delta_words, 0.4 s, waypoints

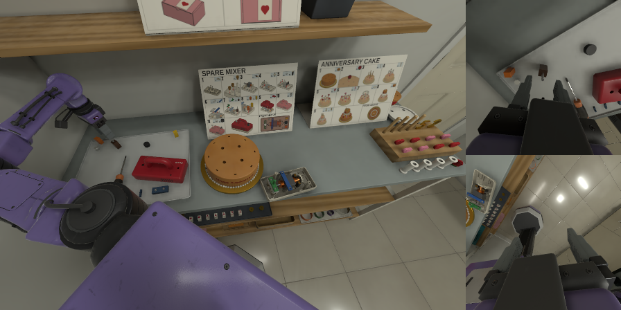R 424 249 13, 0 100 0, 86 0 -52, 94. L -531 523 476, 0 100 0, 86 0 -50, 46. Base. Head 31 55. Camera 624, 0 82 57, 100 0 0

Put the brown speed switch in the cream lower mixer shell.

R right 0 L left 1 down 58 away 1 ccw 1 close 12 B500500500 E499500
